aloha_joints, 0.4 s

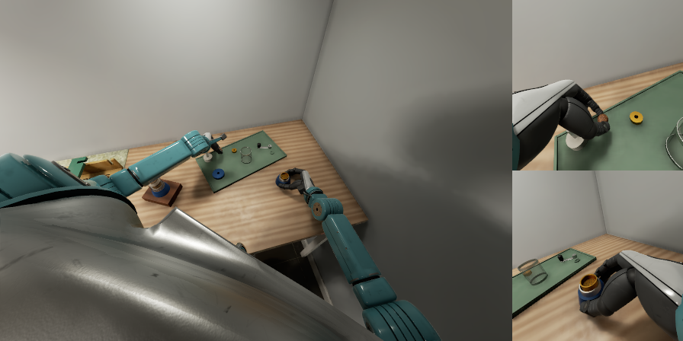R joints 26 -1 -45 64 31 -20 49, 490 127 24, 0 82 -58, 100 0 0, 49, tips 16 12 125, 22 74 126, 4 79 125. L joints 2 45 -11 98 10 -59 92, 473 451 40, 36 -20 -91, -50 -86 0, 8, tips 15 -30 124, 16 -61 125, 7 -44 65. Torso joints 419. Base. Head 30 54. Camera 99 37 606, 51 30 -81, 51 -86 0
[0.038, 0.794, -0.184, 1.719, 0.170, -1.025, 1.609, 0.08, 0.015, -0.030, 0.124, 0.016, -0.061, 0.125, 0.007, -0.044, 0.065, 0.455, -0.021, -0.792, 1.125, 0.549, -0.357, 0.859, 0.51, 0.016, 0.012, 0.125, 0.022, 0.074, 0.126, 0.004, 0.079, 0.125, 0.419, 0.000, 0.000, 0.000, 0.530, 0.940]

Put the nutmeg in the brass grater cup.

[-0.012, 0.826, -0.244, 1.978, 0.182, -1.124, 1.588, 0.00, 0.016, -0.040, 0.121, 0.018, -0.051, 0.122, 0.007, -0.044, 0.063, 0.454, -0.022, -0.791, 1.127, 0.546, -0.356, 0.859, 0.36, 0.016, 0.033, 0.122, 0.020, 0.060, 0.123, 0.004, 0.072, 0.124, 0.418, 0.000, 0.000, 0.000, 0.528, 0.940]
